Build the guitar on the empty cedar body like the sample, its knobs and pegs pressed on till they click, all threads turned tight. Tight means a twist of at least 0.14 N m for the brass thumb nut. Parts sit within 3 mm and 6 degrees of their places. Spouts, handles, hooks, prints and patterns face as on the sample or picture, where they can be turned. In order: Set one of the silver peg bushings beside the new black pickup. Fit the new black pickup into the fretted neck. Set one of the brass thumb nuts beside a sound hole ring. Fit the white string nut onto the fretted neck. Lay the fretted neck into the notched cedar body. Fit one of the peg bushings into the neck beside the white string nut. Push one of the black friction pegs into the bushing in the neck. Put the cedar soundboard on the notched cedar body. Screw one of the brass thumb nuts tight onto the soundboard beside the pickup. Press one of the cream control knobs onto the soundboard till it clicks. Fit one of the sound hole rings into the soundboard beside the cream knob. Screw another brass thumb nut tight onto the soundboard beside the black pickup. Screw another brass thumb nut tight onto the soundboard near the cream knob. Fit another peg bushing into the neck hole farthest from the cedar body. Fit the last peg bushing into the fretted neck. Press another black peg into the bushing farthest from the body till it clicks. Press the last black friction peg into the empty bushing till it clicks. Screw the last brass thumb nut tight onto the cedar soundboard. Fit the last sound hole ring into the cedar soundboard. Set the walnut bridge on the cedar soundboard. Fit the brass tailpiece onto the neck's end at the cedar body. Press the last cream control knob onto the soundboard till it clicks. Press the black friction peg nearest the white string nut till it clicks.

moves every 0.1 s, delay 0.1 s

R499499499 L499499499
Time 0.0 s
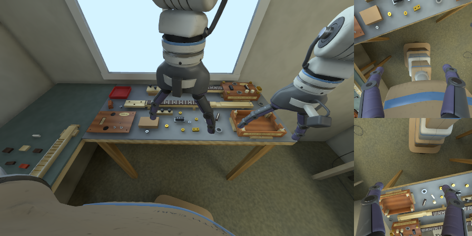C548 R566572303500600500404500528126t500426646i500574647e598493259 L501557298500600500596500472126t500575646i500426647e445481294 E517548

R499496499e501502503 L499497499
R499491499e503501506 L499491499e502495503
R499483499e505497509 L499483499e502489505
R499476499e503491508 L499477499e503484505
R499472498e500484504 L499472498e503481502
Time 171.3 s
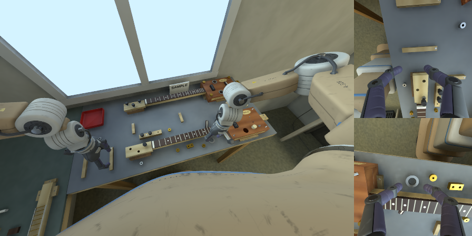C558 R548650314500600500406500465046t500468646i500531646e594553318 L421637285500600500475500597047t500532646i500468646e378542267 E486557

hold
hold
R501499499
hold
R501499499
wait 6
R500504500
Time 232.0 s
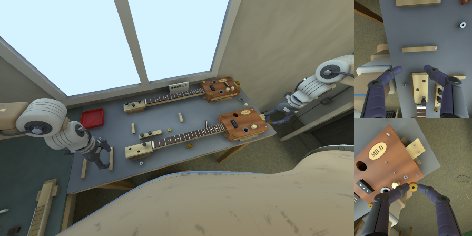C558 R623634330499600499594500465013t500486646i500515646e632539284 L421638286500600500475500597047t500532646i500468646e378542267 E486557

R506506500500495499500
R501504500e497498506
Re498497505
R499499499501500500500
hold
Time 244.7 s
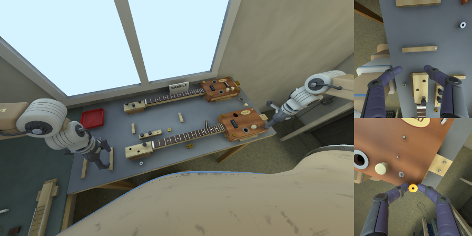C558 R625647331500600500580500560016t500484646i500516647e630546286 L421638286500600500475500597047t500532646i500468646e378542267 E486557

R500498498501460500500
R500498499501448500500
R499498499500442500500t500499500i500501500
R499498499500441500500t500499500
R499498498500440500500t500498500i500501500
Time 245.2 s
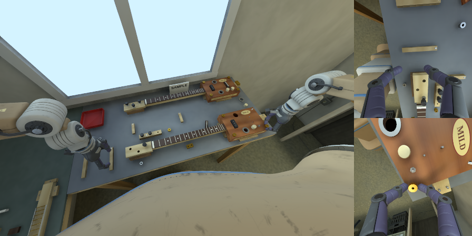C558 R625647331500600500508500600022t500481646i500519647e630546286 L421638286500600500475500597047t500532646i500468646e378542268 E486557

R500498498500439500500i500501500
R500498499500440500500i500501500e498496505
R499498499500440500500
R499498499501441500500
R499499498500441500500
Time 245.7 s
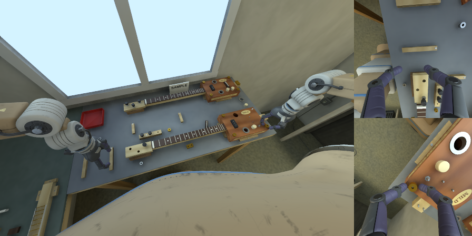C558 R625647331500600500414500551024t500479646i500520647e630544287 L421638286500600500475500597047t500532646i500468646e378542267 E486557

R499498499500440500500
R499498499500441500500
R499498498501440500500
R499498498501439500500
R500498499500441499500
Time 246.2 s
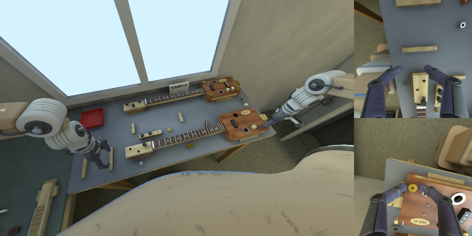C558 R625647330499600500416499446025t500479646i500520647e630544287 L421638286500600500475500597047t500532646i500468646e378542267 E486557

R500498499500440499500
R499498499500439500500
R499498499500440500500e498496505
R499498499500440500500
R499498499500439500500
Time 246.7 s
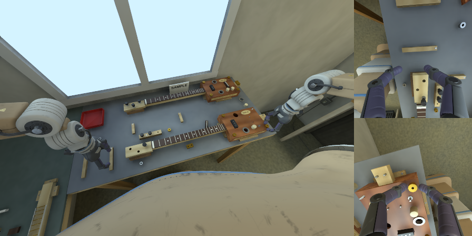C558 R626647331500600500510500400025t500479646i500520647e629543288 L421638286500600500475500597047t500532646i500468646e378542267 E486557

R499499498500440500500
R499498499500440500500
R500498499500440500500
R500498498500443501500t500504500i500495500
R499498499500452501500
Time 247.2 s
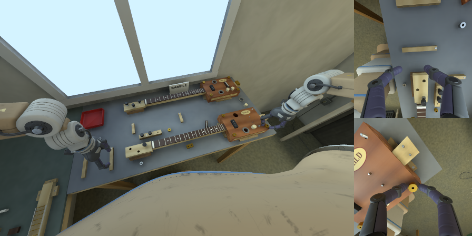C558 R626647331500600499593499463024t500479646i500520647e629542288 L421638286500600500475500597047t500532646i500468646e378542267 E486557

R499498499501465500500t500504500i500495500
R499499499501481500500t500504500i500495500
R499498498500493500500t500499500i500498499
R499498498t500504498i500491496
Rt500509496i500484493
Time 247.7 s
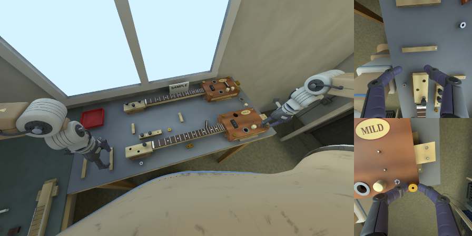C558 R626647331500600500600500506018t500482646i500517647e629542288 L421638286500600500475500597047t500532646i500468646e378542268 E486557

Rt500513495i500480492
Ri500481492
R499498499500502500500
R499498499500512500500
R499498499500525500500
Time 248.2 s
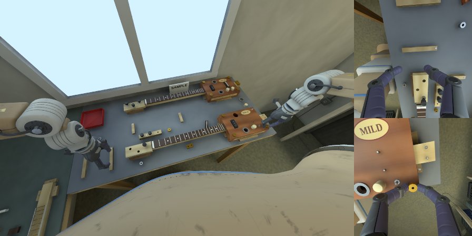C558 R626647331500600499600500502014t500484645i500515646e629542288 L421638286500600500475500597047t500532646i500468646e378542267 E486557

R499498499501541500500
R499498499501553500500
R499498498500559500500e499498503
R499498499500561500500
R499498499500560500500
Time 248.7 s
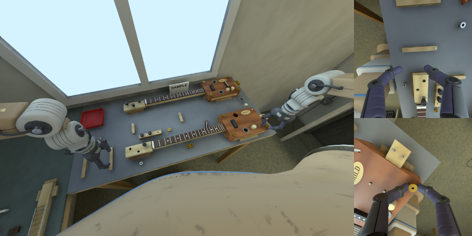C558 R625647331500600500567500426013t500485645i500515646e629542288 L421638286500600500475500597047t500532646i500468646e377542267 E486557

R499498499500560500500
R499498499500561500500
R499498499500560500500
R499498499500561500500
R499498499500561500500
